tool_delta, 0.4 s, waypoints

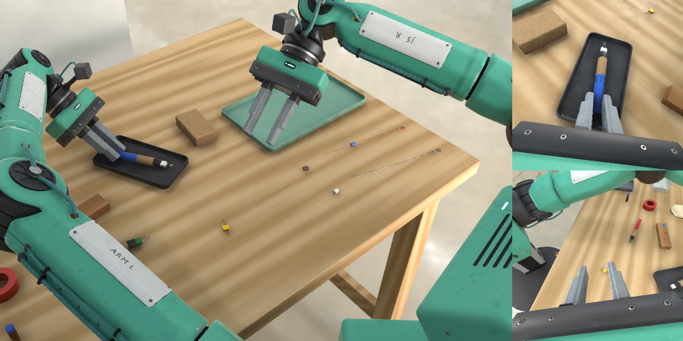R 8 527 659, -45 64 -62, -86 -14 49, 30. L -271 686 799, 68 70 -21, -30 0 -96, 13. Camera 706, 0 68 73, 100 0 0

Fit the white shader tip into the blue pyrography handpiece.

R500500500500501500500 L500500500500500500514
